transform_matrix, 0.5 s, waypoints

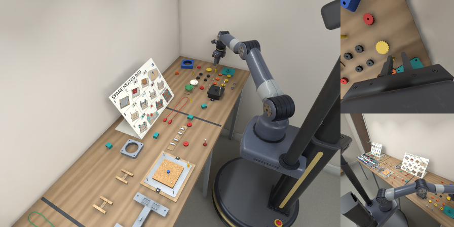R 549 -507 881, 16 -4 -99, -21 -98 1, 26. Base. Camera 108 883 1753, 39 -60 -70, -87 -49 -6
matrix: 0.964 -0.214 0.159 0.549 -0.210 -0.977 -0.042 -0.507 0.165 0.007 -0.986 0.881; gripper: 0.026
base: 0.000 0.000 0.000

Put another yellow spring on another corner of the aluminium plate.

matrix: 0.977 -0.214 0.008 0.540 -0.214 -0.977 -0.005 -0.482 0.009 0.003 -1.000 0.871
